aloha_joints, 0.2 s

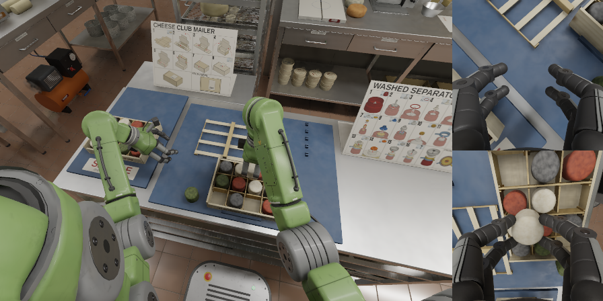R joints -28 -7 65 61 105 165 -44, 459 2 130, 1 0 -100, -100 5 -1, 30, tips 19 -23 146, 18 23 146, -18 23 146, -18 -23 146. L joints 35 -26 74 61 77 -125 62, 484 318 109, 38 -39 -84, -71 -70 0, 55, tips 19 35 147, 18 -36 147, -18 -36 147, -18 36 147. Torso joints 768. Base. Head 12 56. Camera 102 16 743, 55 11 -83, 21 -98 0
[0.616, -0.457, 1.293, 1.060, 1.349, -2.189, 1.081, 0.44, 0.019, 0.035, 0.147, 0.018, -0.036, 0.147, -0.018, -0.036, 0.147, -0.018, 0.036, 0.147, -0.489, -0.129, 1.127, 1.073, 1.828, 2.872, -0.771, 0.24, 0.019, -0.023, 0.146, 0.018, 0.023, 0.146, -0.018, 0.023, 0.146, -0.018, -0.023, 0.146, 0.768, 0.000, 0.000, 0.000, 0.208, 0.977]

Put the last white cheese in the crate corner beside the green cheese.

[0.617, -0.457, 1.293, 1.060, 1.349, -2.188, 1.080, 0.44, 0.019, 0.036, 0.147, 0.018, -0.035, 0.147, -0.018, -0.035, 0.147, -0.018, 0.035, 0.147, -0.640, -0.192, 1.165, 1.092, 1.819, 2.885, -0.657, 0.12, 0.019, -0.019, 0.145, 0.018, 0.018, 0.145, -0.018, 0.018, 0.145, -0.018, -0.018, 0.145, 0.768, 0.000, 0.000, 0.000, 0.211, 0.977]
